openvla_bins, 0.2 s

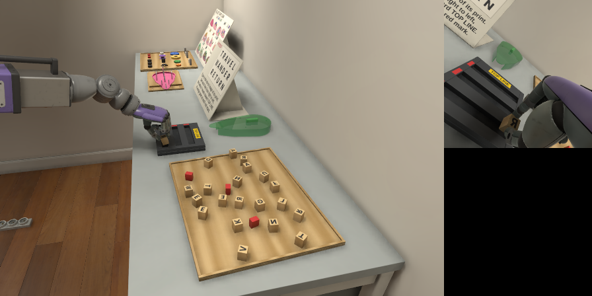R -189 -40 1011, 18 81 55, 96 -27 9, 1, tips 16 31 122, 16 61 122, 7 33 72, -8 28 67, -16 31 59. Base. Camera 1385, 1 -85 -53

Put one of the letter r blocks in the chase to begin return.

128 131 130 128 128 128 0 128 128 128 128 128 128 128 128 128 128 128 128 128 128 128 128 128 128
